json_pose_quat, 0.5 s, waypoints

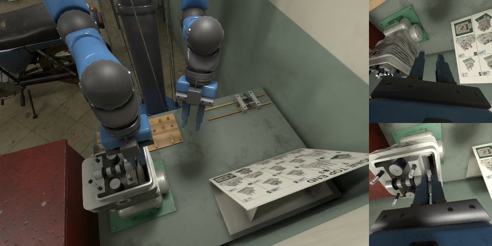R 611 -13 281, 14 0 -99, -16 99 -2, 12. L 526 137 277, 39 -17 -90, 38 92 0, 28. Base. Camera 803 72 714, -54 9 -84, 15 99 1
{"right": {"position": [0.611, -0.013, 0.281], "rotation": [0.071, -0.082, 0.994, -0.007], "gripper": 0.012}, "left": {"position": [0.526, 0.137, 0.277], "rotation": [0.215, 0.191, 0.957, -0.045], "gripper": 0.028}, "base": [0.000, 0.000, 0.000]}

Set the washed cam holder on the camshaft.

{"right": {"position": [0.608, -0.016, 0.323]}, "left": {"position": [0.494, 0.180, 0.247], "rotation": [0.194, 0.158, 0.967, -0.039], "gripper": 0.075}}
